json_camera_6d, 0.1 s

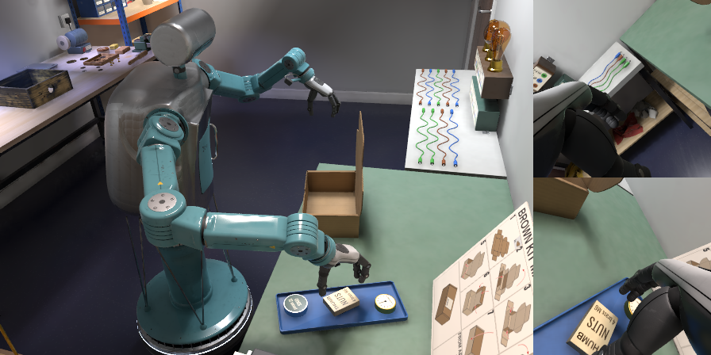R 171 241 1015, 8 85 52, 90 -29 33, 82, tips 15 -2 124, 21 95 126, 4 95 126. L 208 -241 1652, 8 85 52, -95 -9 30, 66, tips 15 -6 124, 21 -87 125, 4 -87 125. Base. Camera 1582, -8 -85 -52
{"right": {"position": [0.171, 0.241, 1.015], "rotation": [-0.432, -0.442, 0.786, 0.898, -0.290, 0.331], "gripper": 0.082, "thumb": [0.015, -0.002, 0.124], "index": [0.021, 0.095, 0.126], "middle": [0.004, 0.095, 0.126]}, "left": {"position": [0.208, -0.241, 1.652], "rotation": [-0.298, 0.523, -0.799, -0.951, -0.090, 0.295], "gripper": 0.066, "thumb": [0.015, -0.006, 0.124], "index": [0.021, -0.087, 0.125], "middle": [0.004, -0.087, 0.125]}, "base": [0.000, 0.000, 0.000]}

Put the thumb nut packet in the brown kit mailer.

{"right": {"position": [0.171, 0.254, 1.023], "rotation": [-0.432, -0.442, 0.786, 0.898, -0.290, 0.331], "gripper": 0.083, "thumb": [0.015, -0.002, 0.124], "index": [0.021, 0.095, 0.126], "middle": [0.004, 0.096, 0.126]}, "left": {"position": [0.208, -0.241, 1.652], "rotation": [-0.298, 0.523, -0.799, -0.951, -0.090, 0.295], "gripper": 0.066, "thumb": [0.015, -0.005, 0.124], "index": [0.021, -0.087, 0.125], "middle": [0.004, -0.087, 0.125]}, "base": [0.000, 0.000, 0.000]}
